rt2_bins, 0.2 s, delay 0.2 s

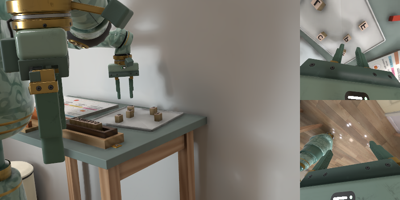R 246 -652 245, 0 0 -100, 0 -100 0, 110. L 449 279 89, 0 -1 -100, -100 9 0, 35. Base. Camera 277 -1081 373, 19 96 -22, 98 -20 -6

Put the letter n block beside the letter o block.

0 128 128 128 128 128 128 0 132 135 119 128 128 119 174 128 128 128
